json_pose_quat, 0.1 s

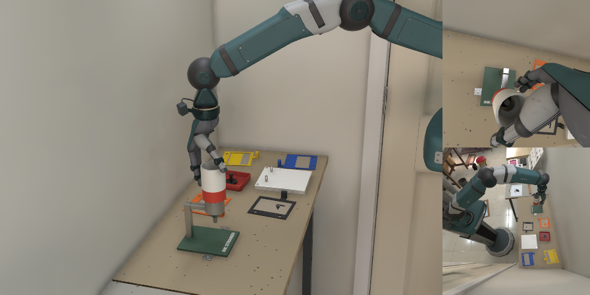R 576 362 189, -56 22 -80, 75 -29 -60, 90, tips 15 -6 124, 23 99 125, 7 99 126. Camera -66 1324 743, 50 -78 -39, -85 -52 -4
{"arm": {"position": [0.576, 0.362, 0.189], "rotation": [0.262, -0.782, -0.536, 0.179], "gripper": 0.090, "thumb": [0.015, -0.006, 0.124], "index": [0.023, 0.099, 0.125], "middle": [0.007, 0.099, 0.126]}}

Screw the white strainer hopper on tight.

{"arm": {"position": [0.576, 0.364, 0.189], "rotation": [0.208, -0.622, -0.716, 0.240], "gripper": 0.089}}
